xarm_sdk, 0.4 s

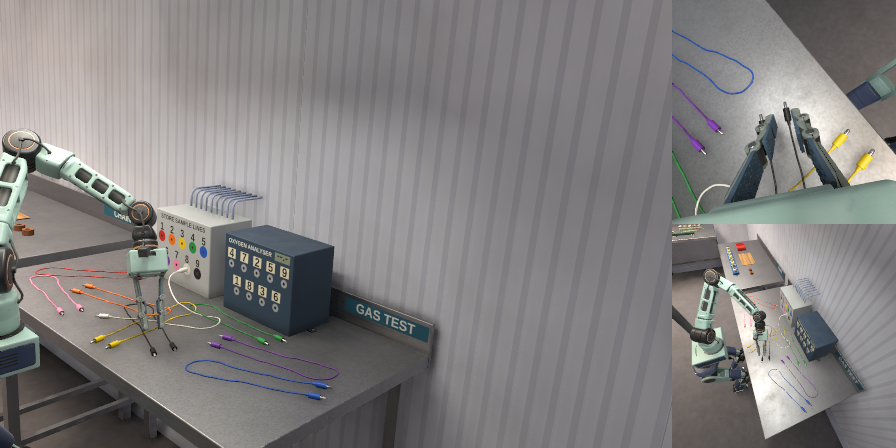R 352 -180 81, -18 -46 -87, -93 36 1, 26. Base. Camera -485 -1447 741, 75 62 -24, 65 -76 8
arm.set_servo_cartesian([351.7, -179.8, 81.0, 179.5, -29.5, -110.9])
arm.set_gripper_position(162)
base.move(0.0, 0.0, 0.0)

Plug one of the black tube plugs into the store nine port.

arm.set_servo_cartesian([342.3, -189.6, 64.8, 179.5, -30.0, -112.7])
